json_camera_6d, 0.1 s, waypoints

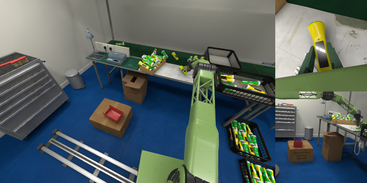R 609 -286 1405, -15 6 99, 97 -17 16, 35. Base. Camera 1597, 0 -69 -73
{"arm": {"position": [0.609, -0.286, 1.405], "rotation": [-0.176, -0.984, 0.029, 0.973, -0.169, 0.156], "gripper": 0.035}, "base": [0.000, 0.000, 0.000]}

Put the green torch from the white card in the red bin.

{"arm": {"position": [0.609, -0.306, 1.384], "rotation": [-0.166, -0.986, 0.027, 0.976, -0.160, 0.146], "gripper": 0.024}, "base": [0.000, 0.000, 0.000]}
